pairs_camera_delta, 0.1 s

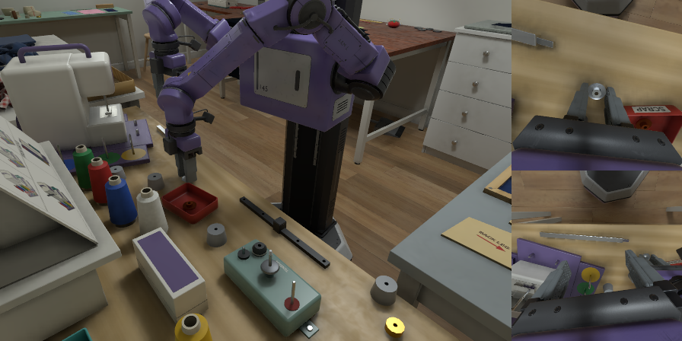R -235 -205 951, -1 85 53, 77 34 -54, 94. L -179 10 883, 0 85 53, 64 41 -65, 30. Base. Camera 498, 1 -85 -53

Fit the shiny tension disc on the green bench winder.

R: position x=+0 y=+0 z=+0 | L: position x=+0 y=+0 z=+0 grip=-20 | base forward=+0 left=+0 turn_left=+0.0
